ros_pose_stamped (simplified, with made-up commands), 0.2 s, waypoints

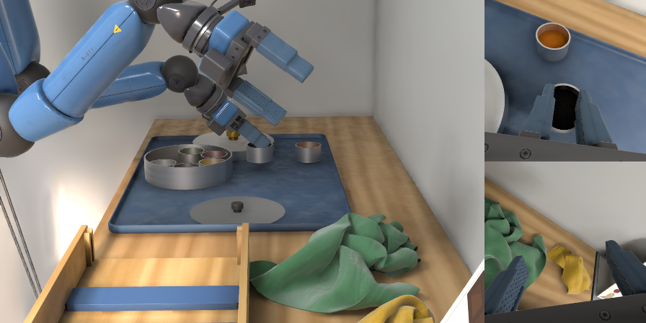R 627 -397 281, 78 -26 -57, 29 -66 69, 94. L 615 181 65, 73 13 -68, 18 -98 0, 28. Camera 546 -1460 491, 2 96 -27, 100 -2 -2
right_pose: {position: {x: 0.6273, y: -0.3969, z: 0.2807}, orientation: {x: 0.834, y: 0.300, z: 0.366, w: 0.285}}
right_gripper: {position: 0.0940}
left_pose: {position: {x: 0.6148, y: 0.1813, z: 0.0652}, orientation: {x: -0.912, y: -0.083, z: -0.401, w: 0.035}}
left_gripper: {position: 0.0277}

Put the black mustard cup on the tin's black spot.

right_pose: {position: {x: 0.6271, y: -0.3971, z: 0.2816}, orientation: {x: 0.833, y: 0.300, z: 0.366, w: 0.285}}
left_pose: {position: {x: 0.6146, y: 0.1812, z: 0.0987}, orientation: {x: -0.912, y: -0.078, z: -0.401, w: 0.036}}
left_gripper: {position: 0.0296}
